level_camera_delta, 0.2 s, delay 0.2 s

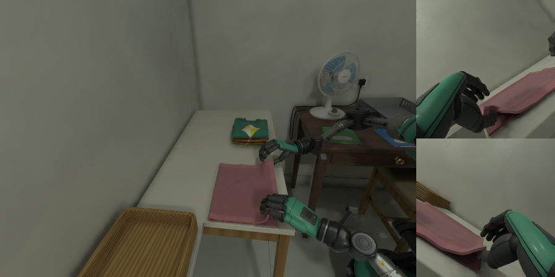R 196 509 697, -78 61 -13, -62 -79 -2, 23, tips 15 28 124, 21 66 125, 4 66 125, -12 66 121, -28 68 109. L 152 507 443, -59 61 54, 52 79 -32, 37, tips 15 -21 125, 21 -73 126, 4 -73 125, -13 -73 122, -27 -76 110. Base. Camera 553, -4 48 88, 100 9 0

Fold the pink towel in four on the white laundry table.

R531498499500500500518t500491500i499508499m500509500r500509500l500509500 L528498487500500500503t500501500i500498500m500498500r500498500l500499500 B500500500
